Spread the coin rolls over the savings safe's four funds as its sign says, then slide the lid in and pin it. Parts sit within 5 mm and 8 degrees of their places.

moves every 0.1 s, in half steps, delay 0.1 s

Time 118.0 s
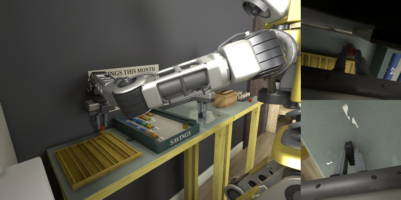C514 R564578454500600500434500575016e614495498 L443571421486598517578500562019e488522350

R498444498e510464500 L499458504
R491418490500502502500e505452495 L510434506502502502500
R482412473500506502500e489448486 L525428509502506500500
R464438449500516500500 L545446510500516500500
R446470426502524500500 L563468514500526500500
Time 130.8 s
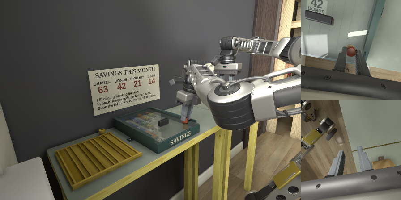C514 R590544447500600499437501577030e647493491 L533564414486597517577500563019e541526334

L498536498
L500540498
R498502502
hold
hold
hold
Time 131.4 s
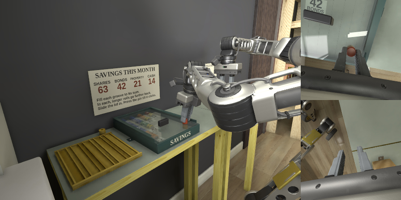C514 R590544447500600499437501577030e647494491 L533566414485597518577500563019e541527333

L498520498
L498508498
L498500500
L498494500
hold
hold
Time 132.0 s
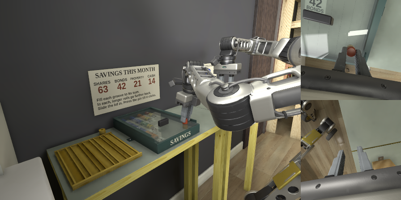C514 R589545447500600499437501577030e647494491 L533566414487598516577500563019e541526334

L500500500
hold
hold
hold
L500500500500500500517
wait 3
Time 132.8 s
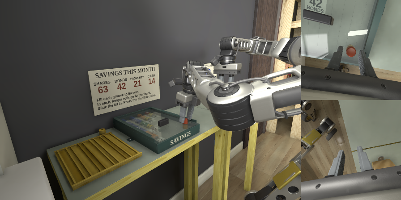C514 R589545447500600499437501577030e647494491 L533565414487598517577500563036e541526334

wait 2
L500474500500500500504
L497446497500500500512
L489424487
L480420473500500500508
L465426455
